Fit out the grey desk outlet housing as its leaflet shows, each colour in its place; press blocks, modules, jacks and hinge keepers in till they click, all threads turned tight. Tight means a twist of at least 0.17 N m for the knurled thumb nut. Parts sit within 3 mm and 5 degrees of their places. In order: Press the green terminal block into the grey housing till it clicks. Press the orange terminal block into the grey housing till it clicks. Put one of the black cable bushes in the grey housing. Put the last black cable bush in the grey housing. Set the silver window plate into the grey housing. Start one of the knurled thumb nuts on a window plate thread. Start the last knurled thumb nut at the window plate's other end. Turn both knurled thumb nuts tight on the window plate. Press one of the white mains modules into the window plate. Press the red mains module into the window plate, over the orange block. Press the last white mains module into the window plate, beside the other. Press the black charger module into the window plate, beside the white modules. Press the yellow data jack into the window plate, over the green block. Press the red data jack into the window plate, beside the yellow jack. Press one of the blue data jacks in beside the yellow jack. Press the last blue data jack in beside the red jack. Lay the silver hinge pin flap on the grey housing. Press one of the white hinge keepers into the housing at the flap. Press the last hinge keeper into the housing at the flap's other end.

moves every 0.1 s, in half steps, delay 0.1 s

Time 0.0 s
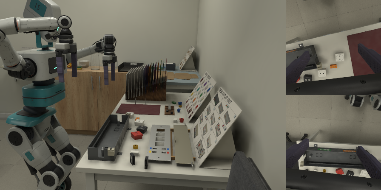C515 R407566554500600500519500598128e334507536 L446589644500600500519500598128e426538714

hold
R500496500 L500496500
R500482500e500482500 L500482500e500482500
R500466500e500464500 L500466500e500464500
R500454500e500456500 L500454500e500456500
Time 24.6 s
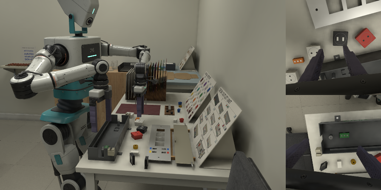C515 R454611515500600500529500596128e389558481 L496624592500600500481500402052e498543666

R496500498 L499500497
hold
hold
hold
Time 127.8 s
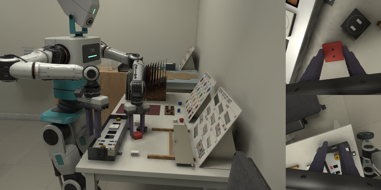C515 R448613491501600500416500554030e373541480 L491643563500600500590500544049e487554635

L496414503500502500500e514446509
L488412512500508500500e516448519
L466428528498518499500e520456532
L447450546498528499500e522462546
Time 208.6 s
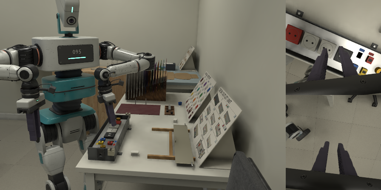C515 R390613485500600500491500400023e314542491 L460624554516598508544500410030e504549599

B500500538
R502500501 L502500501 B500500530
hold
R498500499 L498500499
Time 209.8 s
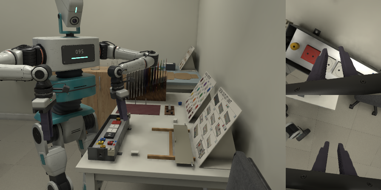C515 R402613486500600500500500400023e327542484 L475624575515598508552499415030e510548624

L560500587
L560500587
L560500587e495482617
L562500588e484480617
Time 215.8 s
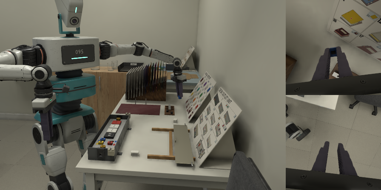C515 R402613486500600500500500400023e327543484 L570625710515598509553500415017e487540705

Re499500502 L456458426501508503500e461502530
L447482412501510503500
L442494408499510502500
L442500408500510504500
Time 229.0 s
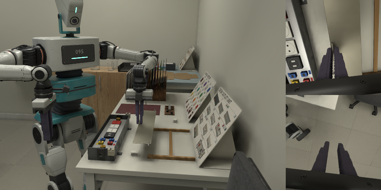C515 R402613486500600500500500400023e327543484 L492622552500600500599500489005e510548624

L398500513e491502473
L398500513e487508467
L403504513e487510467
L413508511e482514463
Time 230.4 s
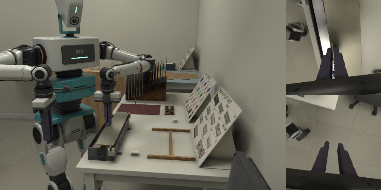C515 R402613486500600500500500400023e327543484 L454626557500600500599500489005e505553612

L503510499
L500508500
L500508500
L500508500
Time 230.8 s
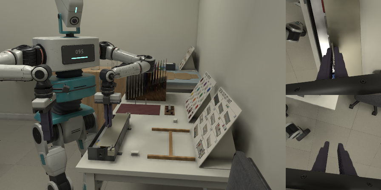C515 R402613486500600500500500400023e327543484 L454629557501600500599499489005e504554612

L500508500
L500506500
hold
L500502500
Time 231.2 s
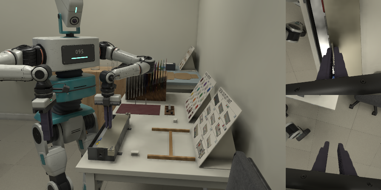C515 R402613486500600500500500400023e327543484 L454630557501600500599500489005e504555612

hold
hold
L500504500500500500513
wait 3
L500500500
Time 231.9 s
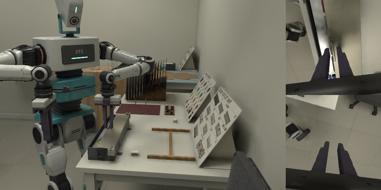C515 R402613486500600500500500400023e327543484 L454631557500600500599500489018e504555612

hold
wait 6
L502476501
L505456504500496500500
L531456519500476500500
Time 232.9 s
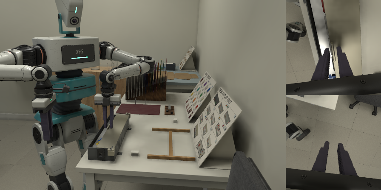C515 R402613486500600500500500400023e327543484 L454629557501600500599499489018e504554612

L559466535500456500529
L576482545499444502500
L583496549499436502500
L587502550502434501500e521490590
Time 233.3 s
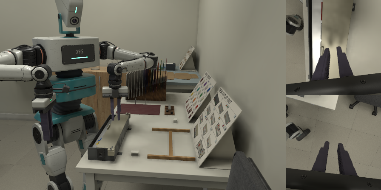C515 R402613486500600500500500400023e327543484 L465621564500600499598500518018e510551624

L587504550503436499500
L587504550503436499500
L585504550500436500500
L581504548500438500500
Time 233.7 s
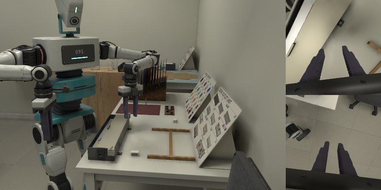C515 R402613486500600500500500400023e327543484 L487622576500600500573500568047e513549649

L574502544500444500500
L559502535501456498500
L542502524501468498500
L523502513500482500500
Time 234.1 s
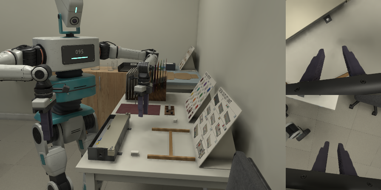C515 R402613486500600500500500400023e327543484 L500622584500600500545500589047e512549659

hold
hold
hold
hold
hold
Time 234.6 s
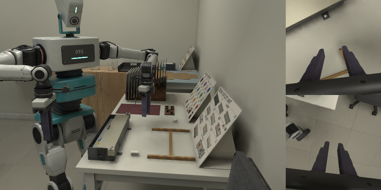C515 R402613486500600500500500400023e327543484 L503623586500600500538501593047e512549661

hold
L499500497
hold
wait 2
B497500505
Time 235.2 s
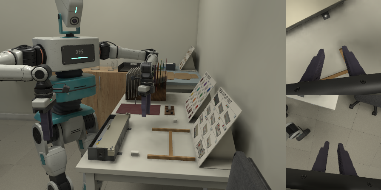C515 R402613486500600500500500400023e327543484 L503623586500600500538500593047e512549660

B491500518
B484499533
R501498503 L500498504 B481499538
B484500530
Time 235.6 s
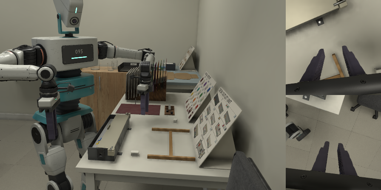C515 R408613492500600500509500400023e333543483 L500623599500600500530500595047e503549674

B493500514
R499502497 L502502496
hold
hold
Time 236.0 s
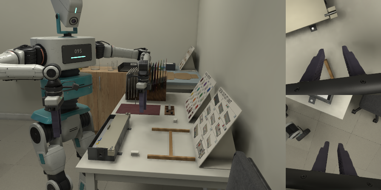C515 R409613493500600500511500401023e335543483 L499623603500600499527501596047e499549679

hold
hold
hold
L530500512
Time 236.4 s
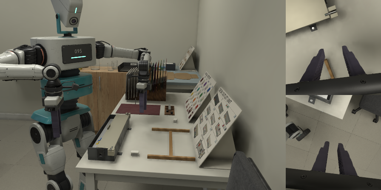C515 R409613493500600500511500401023e335543483 L499623603500600500528500596047e500549678

L563500526
L582500533
L586500533
L590500534
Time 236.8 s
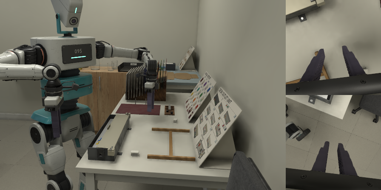C515 R409613493500600500511500401023e334543483 L513623609499600500528501596047e499548682

L590500534501500498500
L590502534
L590502534
L588510533e504498487
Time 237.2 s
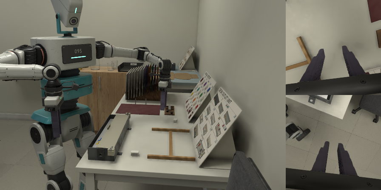C515 R409613493500600500511500401023e334543483 L533623616499600500528500596047e498548683

L585522532e509498477
L566544525e508512475
L543560516
L523558509
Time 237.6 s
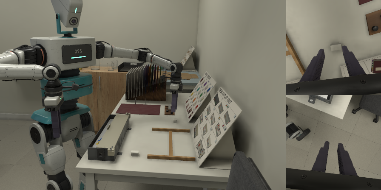C515 R409613493500600500511500401023e334543483 L549630623499600500528500596047e500549678

L507544503
L500524500
hold
hold
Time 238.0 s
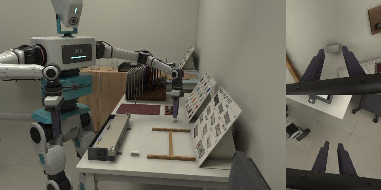C515 R409613493500600500511500401023e334543483 L551638623500600500528500596047e500553676

L500500500
L501504498
L501516498
L499528497500498500500
L498530499
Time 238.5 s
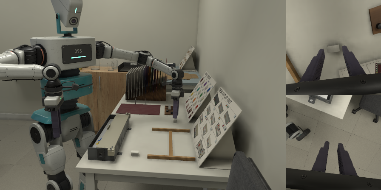C515 R409613493500600500511500401023e335543483 L551640623500600500527500596047e500554675

L500524500
L500516500
hold
hold
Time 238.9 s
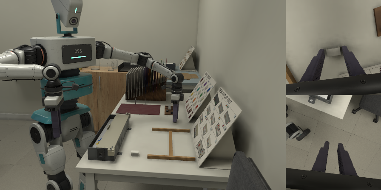C515 R409613493500600500511500401023e335543483 L550645623500600500527500596047e500556674

L500500500500500500460
L500500500500498500460
L500500500500500500460
hold
L500500500500500500490
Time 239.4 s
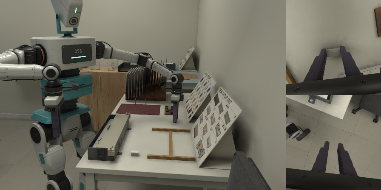C515 R409613493500600500511500401023e335543483 L550645623500600500527500596035e500556674

L500500500500500500490
L500500500500500500490
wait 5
L502462501
L500424500
L490406497500504500500e504458520
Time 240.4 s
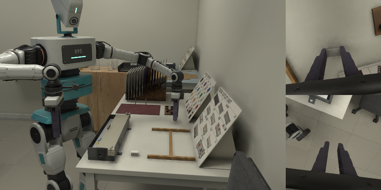C515 R409613493500600500511500401023e335543483 L551639623500600500527500596035e500555675

L478406496502512501500
L448424493501528503500
L417452489500546504500
L400476487499556506500
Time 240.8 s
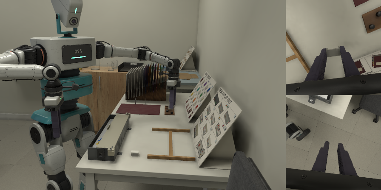C515 R409613493500600500511500401023e335543483 L542621622500600500541500591035e499547681

L393492487499558506500
L392502486499558506500
L392502486499560506500
L392502486499560506500
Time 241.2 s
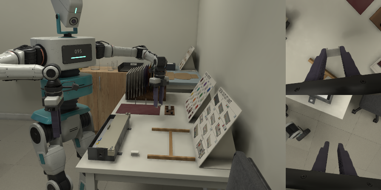C515 R409613493500600500511500401023e335543483 L517619618497600500580502560035e496546690

L392502486497560505500e497494505
L390502485497560507500e500496500
L392502486497560507500
L397510488497556505500
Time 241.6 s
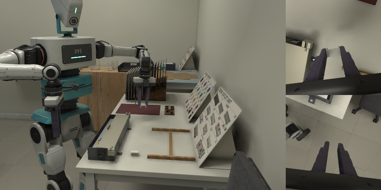C515 R409613493500600500511500401023e335543483 L496619616495600500597505525035e495545690

L409516487497550505500
L432524490497536505500
L461530494498522504500
L481520498499510502500
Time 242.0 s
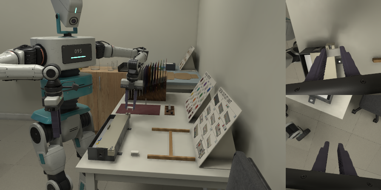C515 R409613493500600500511500401023e335543483 L478623613492600501599508492035e497548687

hold
L500500500
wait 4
L502502501
hold
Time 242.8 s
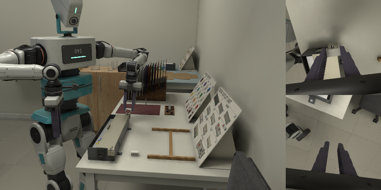C515 R409613493500600500511500401023e335543483 L477625613491600501599509489035e497549686

hold
hold
L500504500
L498510499
L498512499
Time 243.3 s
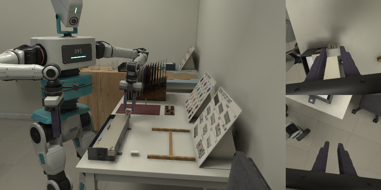C515 R409613493500600500511500401023e335543483 L477625613492600501599509489035e497550686

L500510500
L495506502
L488502501
L493502501499500493500
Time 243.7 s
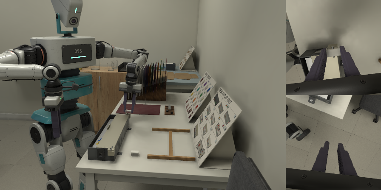C515 R409613493500600500511500401023e335543483 L477628613491600501599509489035e497550686

L496506500498502490500
L498508499500502491500
L501506498499500493500
hold
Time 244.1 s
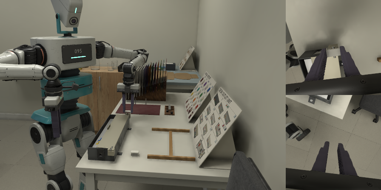C515 R409613493500600500511500401023e335543483 L476629613499600500599501489035e497551685

hold
hold
L502514501
L500524500
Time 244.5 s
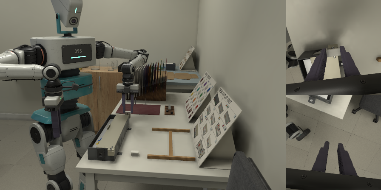C515 R409613493500600500511500401023e335543483 L476629613500600499599500489035e497551685

L500524500
L500526500
hold
L500528500
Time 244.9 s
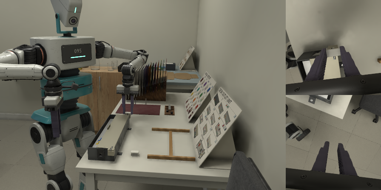C515 R409613494500600500511500401023e335543483 L476631613500600500599500489035e497552685

hold
hold
L500510500
L500496500
L500494500
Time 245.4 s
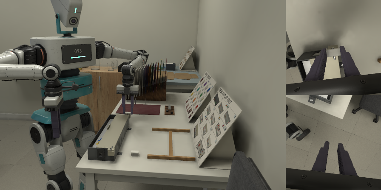C515 R409613493500600500511500401023e334543483 L476631613500600500599500489035e497552685

hold
hold
hold
L501492498500500500511
hold
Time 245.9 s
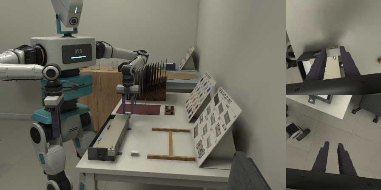C515 R409613493500600500511500401023e334543483 L476631613500600500599500489035e497553685

hold
L499496502
hold
hold
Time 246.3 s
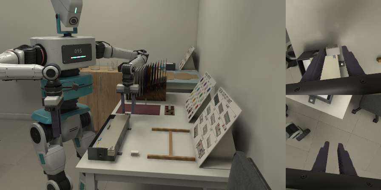C515 R409613493500600500511500401023e335543483 L477630613500600500599499489046e497552685

hold
R535504510500482500525 L500480500
R571508518500464500500 L504460502
R591512524500456500500 L528450511e496468522
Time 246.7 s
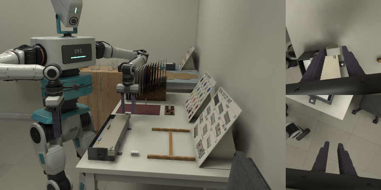C515 R412613494500600500516500401023e338544482 L476628613500600500599500489046e497552685

R598512527500452500500 L553450523
R600510528500450500500 L571456532
R600510528498450499500 L578466535
R601512526499452497500 L577474533
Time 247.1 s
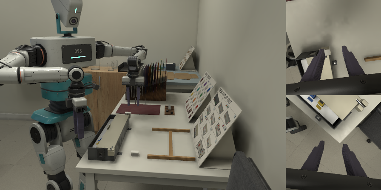C515 R433616500499600501550501414048e361547481 L487617618500600500599500489046e494545693

R601512526501452498500 L572478530
R601512526501450498500 L557482525
R600512528499450497500 L541486517
R600512528499450497500 L522492510
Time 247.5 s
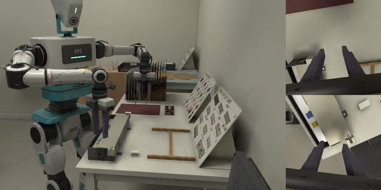C515 R455619506499600501579501438048e383549486 L502612624500600500599500489046e491542699

R601512526499450497500 L505498503
R601520524499452497500
R595530523499454497500
R575550518498462499500
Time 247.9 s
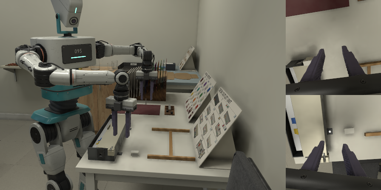C515 R480623513499600501597501476048e409551502 L505611626500600500599500489046e490542699

R554564513499474497500
R529564505499486497500 L500500500
R510552498
R502528496
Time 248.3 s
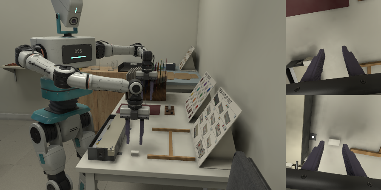C515 R489634516499600501600501493048e416555512 L505611626500600500599500489046e490542699

R501508498
hold
hold
hold
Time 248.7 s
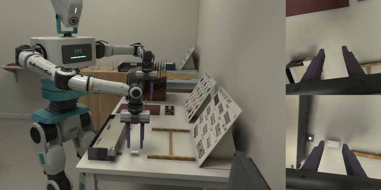C515 R490638516500600500600500493048e416557512 L505611626500600500599500489046e490542699

hold
R499500497
hold
hold
hold
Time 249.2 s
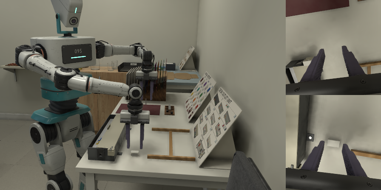C515 R489638515500600500600500493048e416557512 L505611626500600500599500489046e490542699

R500516500
R500530500
R499532502
R500524500
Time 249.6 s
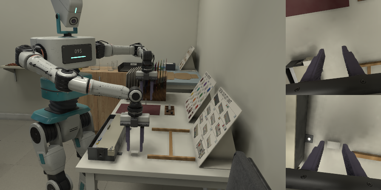C515 R489642515499600500600501493048e416558513 L505611626500600500599500489046e490542699

R500516500
hold
hold
R500500500500502500460
